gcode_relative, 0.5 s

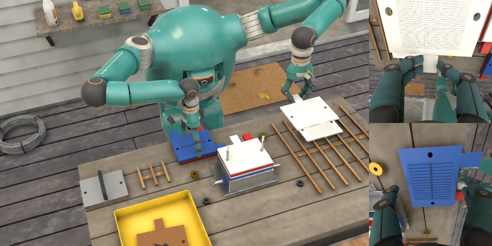R 385 -127 53, 1 1 -100, -100 0 -1, 126, tips 0 -74 146, 12 74 146, -12 73 146. L 455 234 198, 3 3 -100, 0 -100 -3, 21, tips 0 19 145, 12 -19 146, -12 -19 146. Base. Camera 1437 -438 1146, -71 19 -68, 31 95 -5

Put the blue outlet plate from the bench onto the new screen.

T1 G91 G1 X-0.6 Y0.0 Z-22.8 A0.0 B0.0 C0.0 S119.5
T1 M100 (thumb) 0.0 8.0 0.3
T1 M100 (index) 0.0 -8.3 -0.1
T1 M100 (middle) 0.0 -8.4 -0.1
T2 G91 G1 X0.0 Y0.0 Z0.0 A0.0 B0.0 C0.0 S6.3
